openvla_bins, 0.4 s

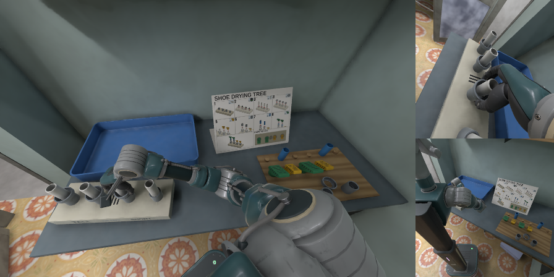R -310 188 543, -2 68 73, -98 -16 12, 51, tips 15 14 124, 24 80 125, 6 81 125, -10 43 56, -22 42 51. Base. Head -37 48. Camera 1475, 0 -67 -75

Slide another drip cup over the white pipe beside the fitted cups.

128 135 137 128 128 128 96 128 128 128 128 128 128 128 128 128 128 128 128 128 128 128 128 128 128 128 128
